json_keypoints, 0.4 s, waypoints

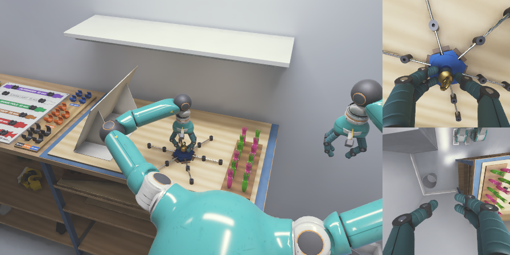R 358 -272 330, 16 1 -99, 0 100 1, 31, tips 0 -25 145, 12 24 147, -12 23 147. L 477 312 64, 0 0 -100, -29 96 0, 29, tips 0 24 145, 12 -23 147, -12 -22 146. Base. Camera -486 -124 975, 74 30 -60, 38 -92 0
{"right": {"points": [338.8, -273.1, 448.4, 357.9, -297.9, 329.7, 357.8, -246.8, 330.1], "thumb": [0.0, -24.7, 145.4], "index": [11.5, 23.7, 146.9], "middle": [-11.5, 23.5, 146.9]}, "left": {"points": [477.4, 312.0, 184.1, 469.8, 335.5, 64.2, 484.2, 288.7, 64.1], "thumb": [0.0, 23.6, 145.5], "index": [11.5, -22.9, 146.8], "middle": [-11.5, -22.1, 146.1]}, "base": [0.0, 0.0, 0.000]}

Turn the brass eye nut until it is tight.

{"right": {"points": [338.8, -273.1, 448.3, 357.9, -297.8, 329.7, 357.9, -246.9, 330.0], "thumb": [0.0, -24.2, 145.6], "index": [11.5, 23.6, 147.0], "middle": [-11.5, 23.4, 147.0]}, "left": {"points": [476.8, 311.9, 184.1, 468.0, 332.6, 64.2, 485.0, 291.4, 64.1], "thumb": [0.0, 19.6, 145.5], "index": [11.5, -17.9, 146.8], "middle": [-11.5, -19.1, 147.1]}, "base": [-0.1, 0.2, 0.000]}
